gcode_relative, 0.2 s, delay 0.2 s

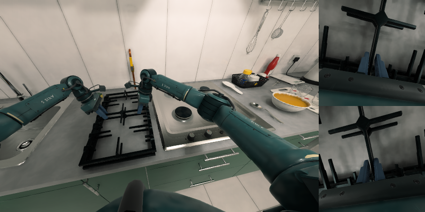R 584 8 63, 0 32 -95, 100 0 0, 13. L 585 190 56, 0 -37 -93, -100 1 0, 16. Base. Head -11 38. Camera 114 -16 452, 77 -15 -62, -19 -98 0

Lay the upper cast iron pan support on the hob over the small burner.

T1 G91 G1 X0.1 Y0.5 Z3.5 A0.0 B0.0 C0.0 S0.0
T2 G91 G1 X0.1 Y0.1 Z3.3 A0.0 B0.0 C0.0 S0.0
